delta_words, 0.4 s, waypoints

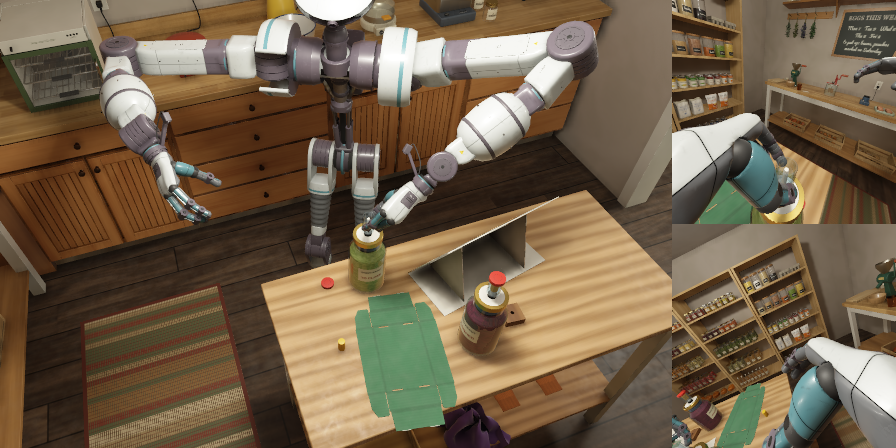R -353 991 990, 82 57 -8, -10 0 -99, 102, tips 21 -3 153, 33 119 155, 9 120 154. L 75 1131 1028, -60 77 20, 37 5 93, 18, tips 23 -32 153, 23 -84 155, 9 -56 79. Base. Camera 1417, -1 74 67, 100 2 0

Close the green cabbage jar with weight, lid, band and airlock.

R right 0 open 1t500499500i500501500m500500500 L right 15 up 18 near 5 open 9t499509499i498491500m500501505 B500500500
